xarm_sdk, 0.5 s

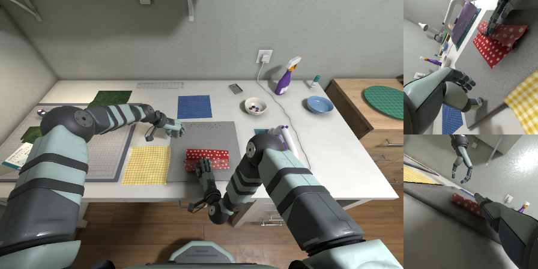R 436 10 110, 47 37 -81, 88 -10 46, 25, tips 47 87 63, 23 120 81, 4 129 86, -15 122 81. L 616 123 187, 16 2 -99, -16 99 0, 30, tips 13 -18 104, 18 -60 105, 3 -61 105, -11 -62 102. Base. Head 0 52. Camera 131 1 817, 61 0 -79, 0 -100 0
right.set_servo_cartesian([436.0, 10.0, 109.7, 150.1, -21.6, 95.5])
right.set_gripper_position(264)
right.move_thumb(46.8, 86.9, 62.7)
right.move_index(22.8, 120.0, 81.3)
right.move_middle(3.8, 129.1, 85.6)
right.move_ring(-14.5, 122.2, 80.9)
left.set_servo_cartesian([616.3, 122.8, 187.3, -179.8, 9.3, -170.6])
left.set_gripper_position(313)
left.move_thumb(12.7, -18.1, 104.2)
left.move_index(17.5, -60.2, 105.1)
left.move_middle(3.2, -60.6, 105.0)
left.move_ring(-10.8, -61.7, 102.5)
base.move(0.0, 0.0, 0.0)
head.move(0.1, 52.0)

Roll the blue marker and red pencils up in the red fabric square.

right.set_servo_cartesian([449.9, 10.8, 108.5, 150.3, -21.8, 95.5])
right.set_gripper_position(263)
right.move_thumb(47.1, 87.2, 62.4)
right.move_index(22.9, 120.0, 81.3)
right.move_middle(3.8, 129.3, 85.2)
right.move_ring(-15.6, 120.0, 84.1)
left.set_gripper_position(318)
left.move_thumb(12.8, -17.9, 104.2)
left.move_index(17.6, -60.1, 105.1)
left.move_middle(3.2, -60.5, 105.1)
left.move_ring(-10.8, -61.6, 102.5)
